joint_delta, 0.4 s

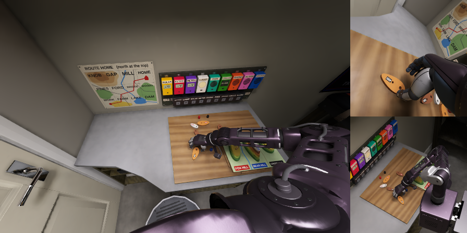R joints 43 74 -86 115 58 -22 -1, 359 -223 69, 0 0 -100, 64 77 0, 47, tips 13 10 105, 18 69 106, 4 69 105, -11 70 102, -23 71 92. Torso joints 785. Base. Head -17 50. Camera 124 -26 682, 62 -19 -77, -29 -96 0

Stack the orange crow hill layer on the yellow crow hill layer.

R469460487436472543500501t500500500i500500500m500500500r500500500l500500500 B500500500
